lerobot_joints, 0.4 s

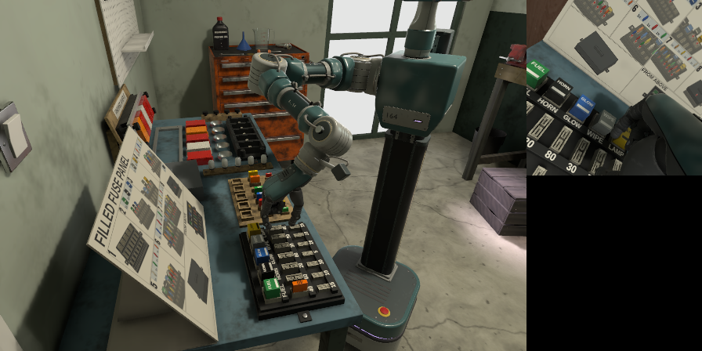R joints 98 27 -105 93 60 -90 108, 621 -89 88, 2 -1 -100, 76 -65 2, 24, tips 15 20 124, 15 73 125, 7 43 74, -10 40 66, -22 39 60. Torso joints 642. Camera 1115 226 556, -70 -51 -51, -59 81 0
{"j1.pos": 98.4, "j2.pos": 27.0, "j3.pos": -104.8, "j4.pos": 92.6, "j5.pos": 60.3, "j6.pos": -89.7, "j7.pos": 108.5, "grip.pos": 25, "thumb_x.pos": 15.2, "thumb_y.pos": 19.7, "thumb_z.pos": 124.3, "index_x.pos": 15.1, "index_y.pos": 73.4, "index_z.pos": 125.4, "middle_x.pos": 6.7, "middle_y.pos": 43.3, "middle_z.pos": 73.6, "ring_x.pos": -10.0, "ring_y.pos": 40.0, "ring_z.pos": 66.1, "little_x.pos": -21.6, "little_y.pos": 38.6, "little_z.pos": 59.8, "t1.pos": 642.1}

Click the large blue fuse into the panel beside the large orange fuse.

{"j1.pos": 100.9, "j2.pos": 42.8, "j3.pos": -106.9, "j4.pos": 110.9, "j5.pos": 58.3, "j6.pos": -91.2, "j7.pos": 110.6, "grip.pos": 25, "thumb_x.pos": 15.4, "thumb_y.pos": 19.8, "thumb_z.pos": 124.3, "index_x.pos": 15.0, "index_y.pos": 73.0, "index_z.pos": 125.4, "middle_x.pos": 6.6, "middle_y.pos": 43.5, "middle_z.pos": 73.5, "ring_x.pos": -10.0, "ring_y.pos": 40.0, "ring_z.pos": 65.8, "little_x.pos": -21.4, "little_y.pos": 38.6, "little_z.pos": 60.0, "t1.pos": 642.0}
